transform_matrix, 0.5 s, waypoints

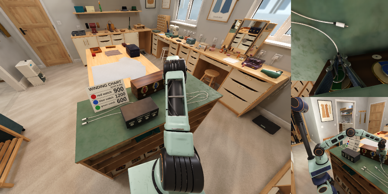R 687 -298 953, 20 -11 -97, -28 94 -17, 11. Camera -3 113 1558, 69 -19 -70, -27 -96 0
matrix: -0.940 -0.281 0.195 0.687 -0.307 0.945 -0.114 -0.298 -0.153 -0.167 -0.974 0.953; gripper: 0.011

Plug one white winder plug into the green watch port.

matrix: -0.936 -0.280 0.211 0.698 -0.308 0.944 -0.114 -0.294 -0.168 -0.172 -0.971 0.953; gripper: 0.000
